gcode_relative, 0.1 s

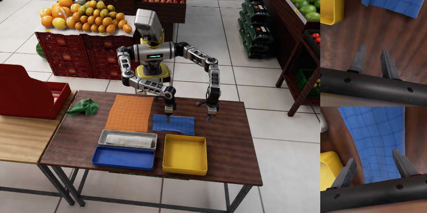R 526 32 90, 4 -1 -100, -97 24 -4, 73. L 606 273 127, 4 -1 -100, -97 24 -4, 30. Base. Camera 1439 -166 1159, -68 11 -72, 15 99 0

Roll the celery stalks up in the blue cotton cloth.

T1 G91 G1 X-7.4 Y9.4 Z-2.6 A0.1 B0.5 C-0.1 S81.2
T2 G91 G1 X-7.1 Y12.0 Z2.3 A0.1 B0.8 C-0.1 S36.8
